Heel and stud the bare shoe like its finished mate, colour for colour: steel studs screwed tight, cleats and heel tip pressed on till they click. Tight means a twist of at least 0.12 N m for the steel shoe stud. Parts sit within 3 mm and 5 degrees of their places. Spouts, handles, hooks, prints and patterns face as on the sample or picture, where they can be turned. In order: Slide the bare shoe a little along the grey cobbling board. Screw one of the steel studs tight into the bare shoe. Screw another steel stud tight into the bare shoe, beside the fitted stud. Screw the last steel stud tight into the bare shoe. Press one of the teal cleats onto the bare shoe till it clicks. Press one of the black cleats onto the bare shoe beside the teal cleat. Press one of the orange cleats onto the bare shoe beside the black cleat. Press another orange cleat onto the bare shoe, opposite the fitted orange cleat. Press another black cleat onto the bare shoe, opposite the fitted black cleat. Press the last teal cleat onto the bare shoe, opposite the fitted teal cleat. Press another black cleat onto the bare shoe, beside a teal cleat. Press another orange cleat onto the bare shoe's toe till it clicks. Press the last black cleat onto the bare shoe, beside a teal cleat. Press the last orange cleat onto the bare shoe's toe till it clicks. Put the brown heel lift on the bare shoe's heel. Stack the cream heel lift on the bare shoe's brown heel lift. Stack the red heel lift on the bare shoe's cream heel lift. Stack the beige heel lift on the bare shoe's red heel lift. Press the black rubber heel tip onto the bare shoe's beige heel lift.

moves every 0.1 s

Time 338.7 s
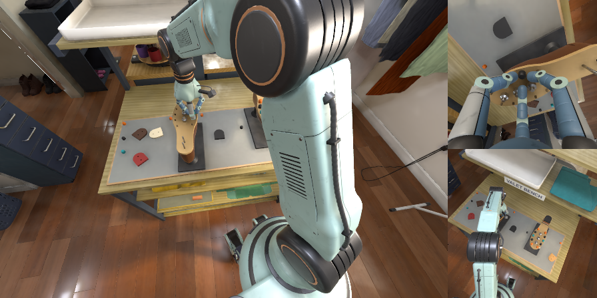C557 R470613365500600500424500435017t500484647i515508646m485509646e519520300

R500502500t500505500i496498500
Rt500505500i496498500m504498500
R500501500t500505500i496498500m504498500
R500501500t500505500i496497500m504498500
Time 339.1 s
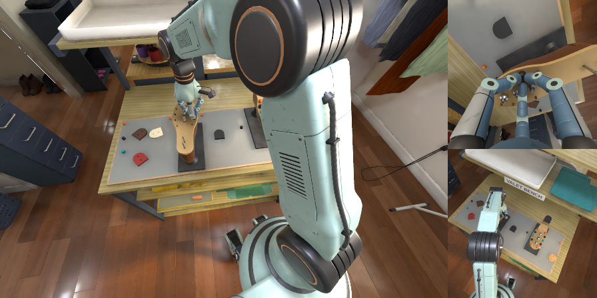C557 R470614365500600500424500435006t500490647i510506647m490506646e519520300

Rt500505500i496497500m504497500
R500502500t500505500i496497500m504497500
R500506500i495497500m504497500
R500510500t500502499i498499499m501499499
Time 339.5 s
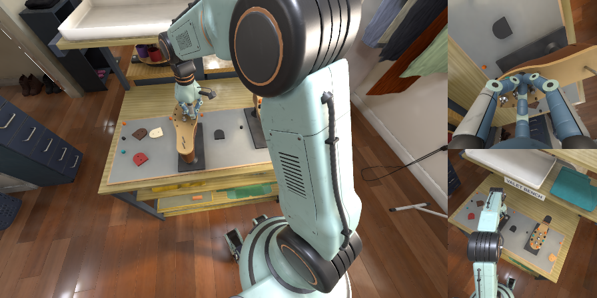C557 R469615365500600500424500435000t500494647i507505648m492505648e518520301

R500512500t500508496i490494494m510494494
R499515500t500518489i478487483m522487484
R499515500t500517490i478487484m521487485
Rt500513494i483489489m516490490
Rt500508496i489492493m511493494
Rt500507497i491494495m508494495
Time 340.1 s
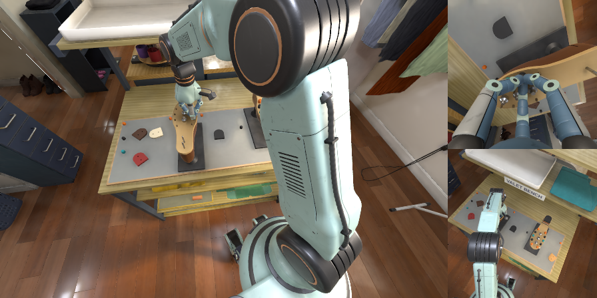C557 R469615366499600501424500435000t500495646i507505647m493505647e518521301

R500512500t500506497
R504499501499502499500t500499499i497497497m502498497
R512486503499504499500t500487500i509504499m492504499
R529479508499505500500t500479501i517508500m485508500
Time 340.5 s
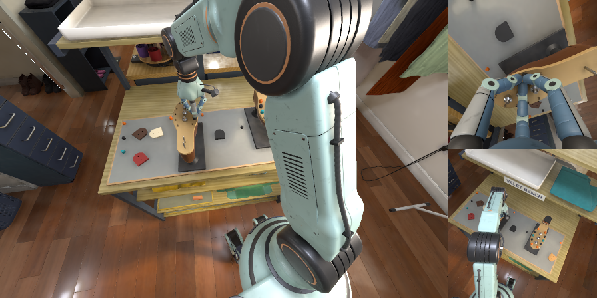C557 R474611366500600500422500438008t500487646i510506646m490507645e520519300

R543481511500507500500t500481501i516509501m484509501
R552489514500508500500
R555494515500508500500i505503500
R556495516500508500500
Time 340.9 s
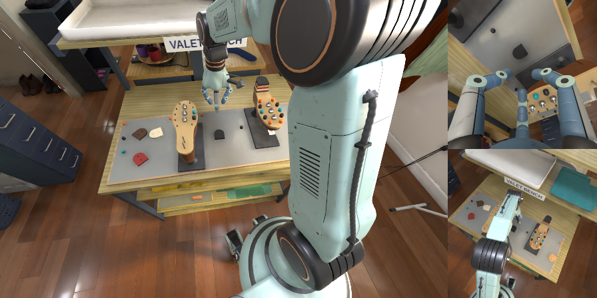C557 R496607373499600500415499448039t500472647i524514647m476514646e529516298

R557495516500508499500
R557496516500508499500
R558497516500508499500
R557497516500508499500
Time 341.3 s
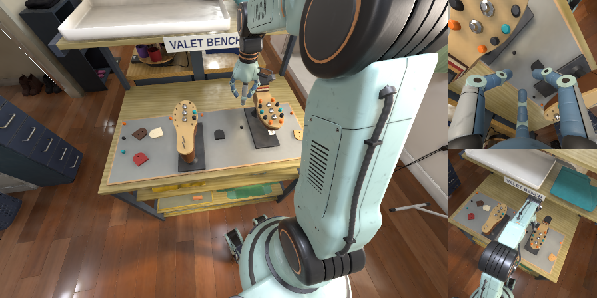C557 R522605380499600500409499459040t500472647i524514647m476514646e537515299

R557497516500508499500
R558497517500508499500
R557499517500508499500
R555504517500508499500
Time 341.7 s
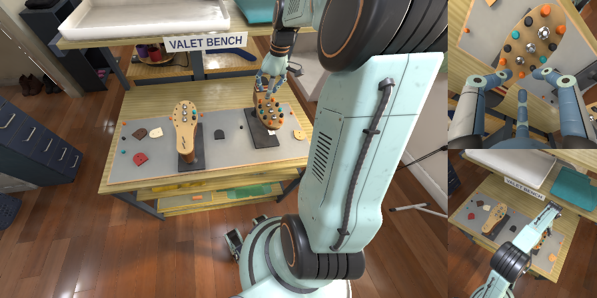C557 R547604388499600500405499470040t500472647i524514647m476514646e544517304

R555509518500508499500
R553517519500508499500
R549525520501508499500
R543533521501508499500
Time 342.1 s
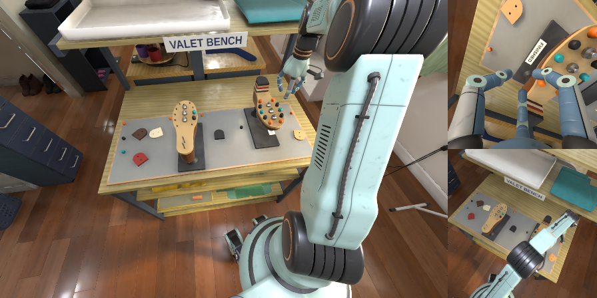C557 R569613396500600500402500482040t500472647i524514647m476514646e552523314

R539539522500508500500
R535544522500508500500
R531547521501508499500
R527549520501508499500
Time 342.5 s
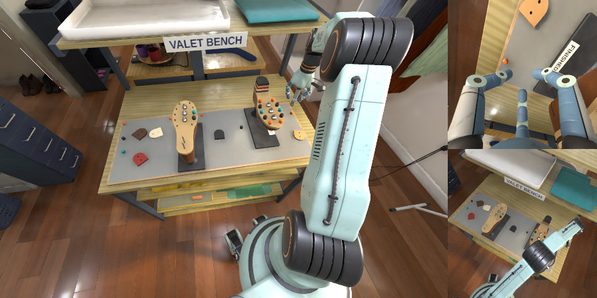C557 R584633406500600499400500494040t500472647i524514647m476514646e561537326

R524548519501508499500
R520544517501508500500
R514537513501507500500
R508526508501505499500
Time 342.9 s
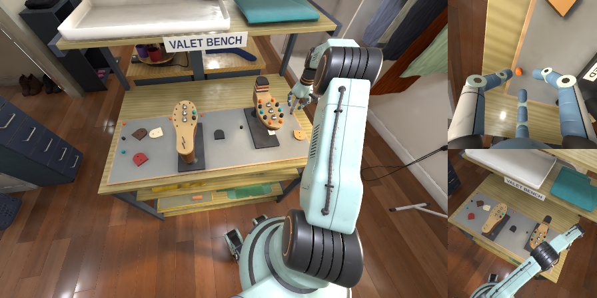C557 R592650412500600499400500505040t500472647i524514647m476514646e568553335

R504517504501504499500
R502508502
hold
hold
hold
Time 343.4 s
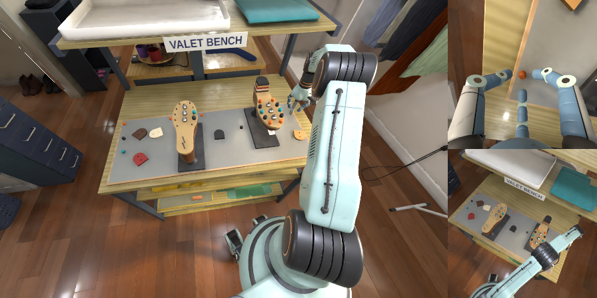C557 R593653413500600500400500508040t500472647i524514647m476514646e569556337

hold
hold
hold
R499506500t500506500i496497500m504497500
R499512501
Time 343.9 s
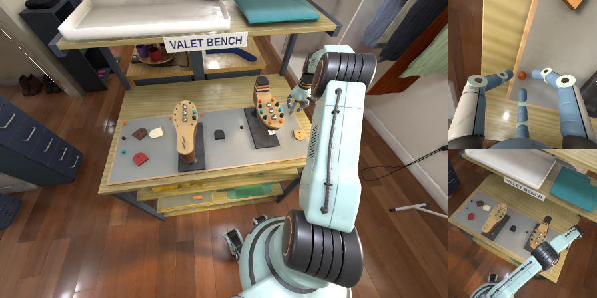C557 R593655413500600500400500508035t500475647i523513647m477513647e569556337

R500512501t500506500i496497500m504497500
R500509500t500506500i495498500m504498500
Rt500506500i495498500m504498500
R500502500t500506500i495498500m504498500
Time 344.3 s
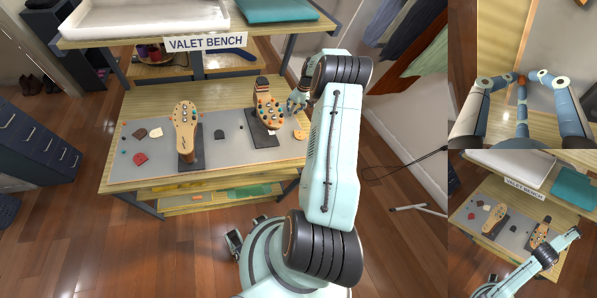C557 R593658413500600500400500508022t500483647i517510647m482510647e569558338

Rt500506500i495497500m504498500
R500500500t500506500i495497500m504498500
Rt500506500m504497500
Rt500506500i495497500m504497500
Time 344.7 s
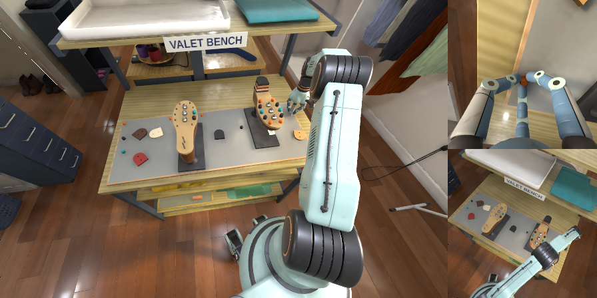C557 R593658413500600500400500508013t500489648i514508647m486508647e569558338

Rt500502499i497498499m502499499
Rt500505497i493495496m506496497
Rt500508495i489493493m510494494
Rt500509495i488493493m512493494
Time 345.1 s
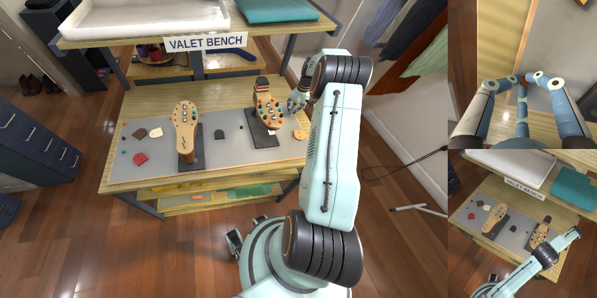C557 R593658413500600500400500508010t500490647i512507647m486508647e569558338

R500499500
R500491500i489494494m511494494
R500481498
R500469494
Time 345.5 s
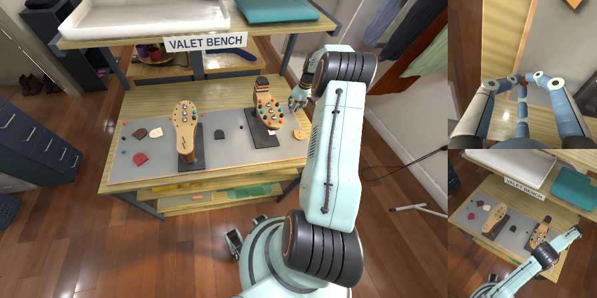C557 R593653412500600500400500508010t500491647i512507647m486508647e568556337

R501460491
R502453488
R502450485
R502450484
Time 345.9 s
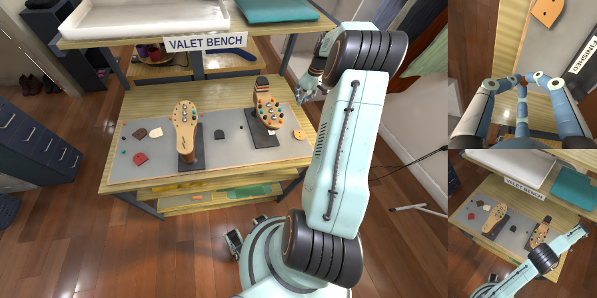C557 R594632407500600501400500508010t500491647i512507647m486508646e567543330

R503450484
R503450484
R502452485
R501463488
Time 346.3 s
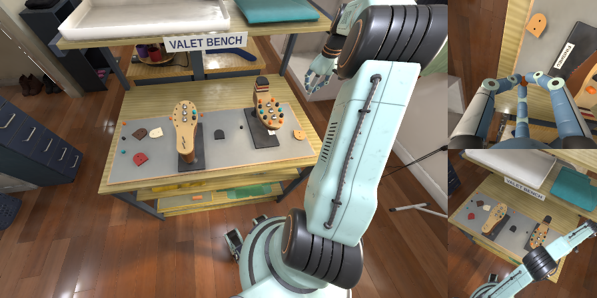C557 R595611400500600501400500508010t500491647i512507647m486508646e565532321

R502475492
R501488496
R500496499
hold
hold
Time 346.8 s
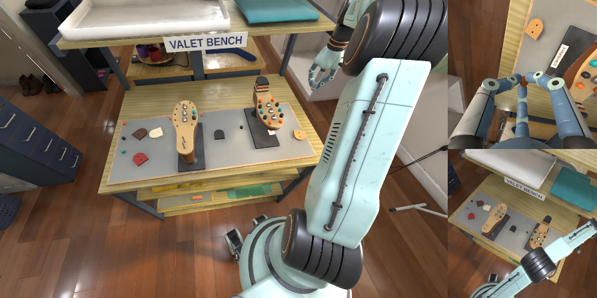C557 R595606398500600500400500508010t500491647i512507647m486508646e565529318

hold
B500502499
B501505498
B501508497
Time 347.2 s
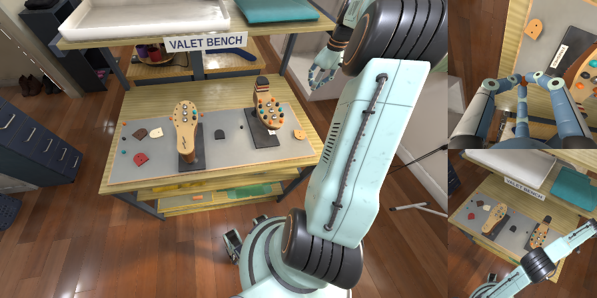C557 R595606399500600500400500508010t500491647i512507647m486508646e565529318

B501511495
B502515494
Ri488495494m512495494 B503518493
B503521492
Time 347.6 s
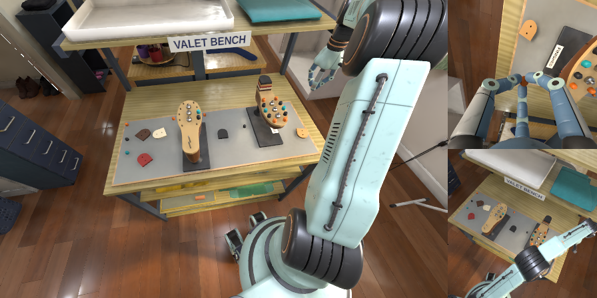C557 R595606399500600500400500508010t500491647i512507647m487508647e566529318

B503524490
B504526489
B504528488
B504530487
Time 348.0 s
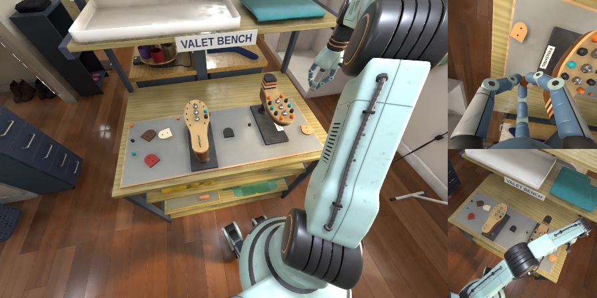C557 R595606398500600500400500508010t500491646i512507647m487508647e566529319

B505533486
B505534486
B505536486
B506537485
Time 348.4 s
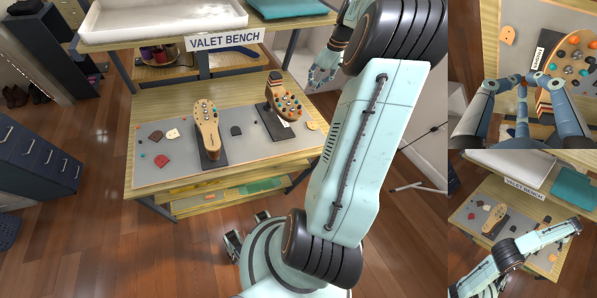C557 R595606399500600500400500508010t500491646i512507647m487508647e566529319

B506538484
B505538484
B505538485
B506539484
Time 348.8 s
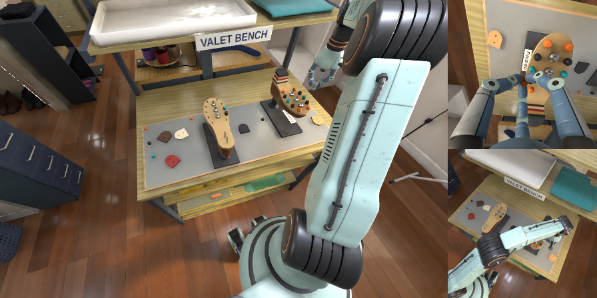C557 R595606399500600500400500508010t500491646i512507647m487508647e566529319

B506538484
B506537485
B505536485
B505536485
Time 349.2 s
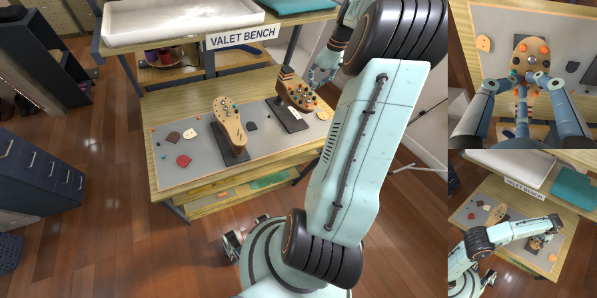C557 R595606398500600500400500508010t500491646i512507647m487508647e566529319

B505534486
B505532487
B504530488
B504528488
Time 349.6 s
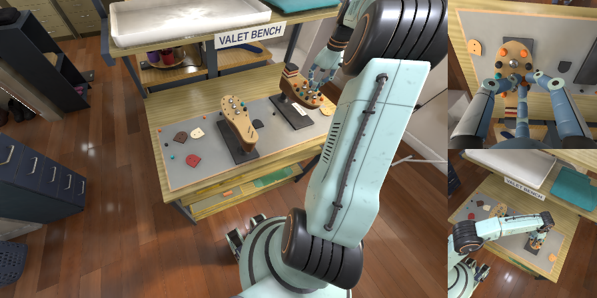C557 R595606398500600500400500508010t500491646i512507647m487508647e566529319

B504526489
B503523491
B503520492
B502517493
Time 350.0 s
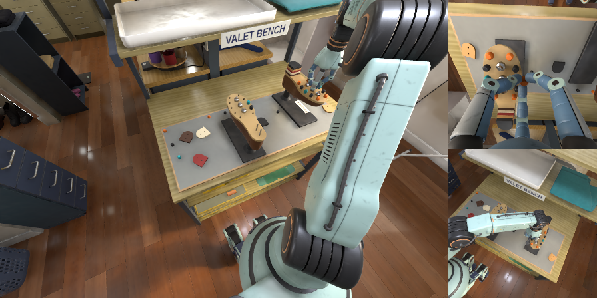C557 R595606399500600500400500508010t500491646i512507647m487508647e566529319

B502514494
B501510496
B501507497
B501504498
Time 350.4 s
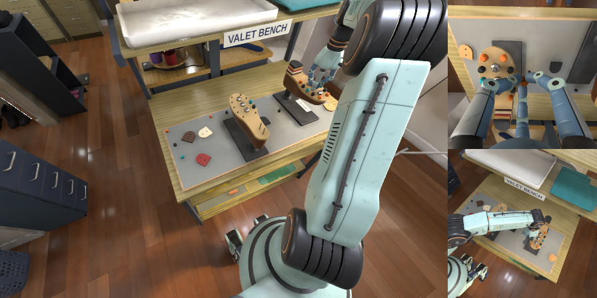C557 R595606399500600500400500508010t500491646i512507647m487508647e565529318

hold
hold
Rt500507497i488495494m512494493
hold
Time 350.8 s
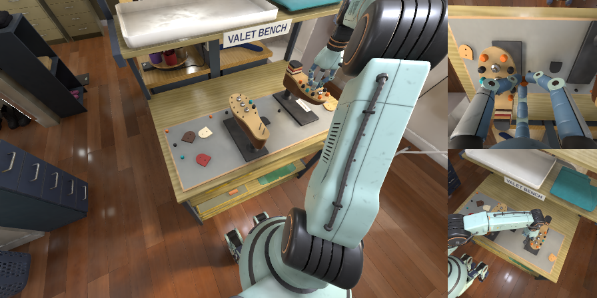C557 R595606399500600500400500508010t500490647i512507647m487508646e565529318

hold
R493500497500499500500
R486501494500498500500
R478502491500496500500
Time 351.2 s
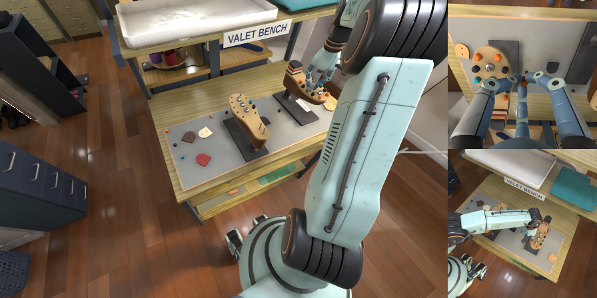C557 R591606397500600500400500505010t500490647i512507647m487508646e563527317

R470502488500495500500
R459502483500495500500
R452502480500495500500
R449502479499495500500
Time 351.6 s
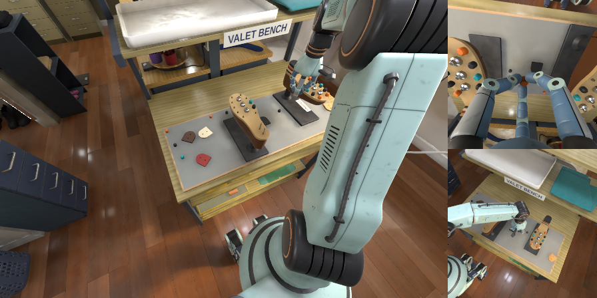C557 R573607389501600501400501498010t500490647i512507647m487508646e555520309

R448502479499495501500
R448503479500495501500
R449503479500495500500
R450504480499495500500
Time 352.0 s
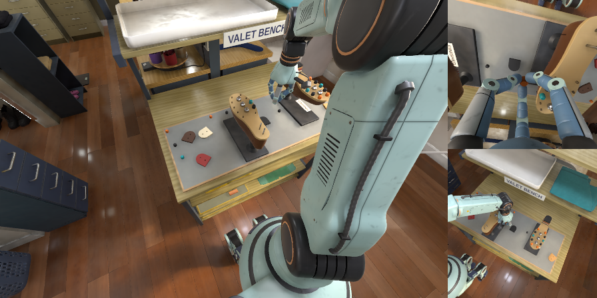C557 R550608380501600500401501490010t500490647i512507647m487508646e546514300

R454505482499495501500
R462507485500495501500
R471509488500495501500
R483509493500496501500
